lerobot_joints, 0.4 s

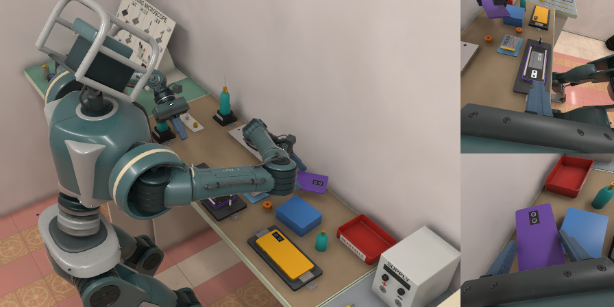R joints 83 23 -102 90 -135 99 121, 560 -186 92, 45 -55 -71, -77 -63 0, 78. L joints 36 71 -48 124 -67 55 -57, 344 148 132, 0 -79 -62, -100 1 0, 0. Torso joints 330. Base. Camera -321 -1067 1203, 44 63 -64, 82 -57 0
{"right_j1.pos": 83.3, "right_j2.pos": 23.3, "right_j3.pos": -102.1, "right_j4.pos": 90.0, "right_j5.pos": -135.3, "right_j6.pos": 98.6, "right_j7.pos": 121.0, "right_grip.pos": 71, "left_j1.pos": 35.6, "left_j2.pos": 71.4, "left_j3.pos": -48.5, "left_j4.pos": 124.3, "left_j5.pos": -67.2, "left_j6.pos": 54.6, "left_j7.pos": -57.3, "left_grip.pos": 0, "t1.pos": 329.6, "forward.pos": 0.0, "left.pos": 0.0, "turn_left.pos": 0.0}

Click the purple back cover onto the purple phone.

{"right_j1.pos": 85.0, "right_j2.pos": 30.5, "right_j3.pos": -106.2, "right_j4.pos": 108.6, "right_j5.pos": -143.5, "right_j6.pos": 89.2, "right_j7.pos": 112.6, "right_grip.pos": 69, "left_j1.pos": 35.6, "left_j2.pos": 71.4, "left_j3.pos": -48.5, "left_j4.pos": 124.4, "left_j5.pos": -67.3, "left_j6.pos": 54.6, "left_j7.pos": -57.2, "left_grip.pos": 0, "t1.pos": 329.6, "forward.pos": 0.0, "left.pos": 0.0, "turn_left.pos": 0.0}
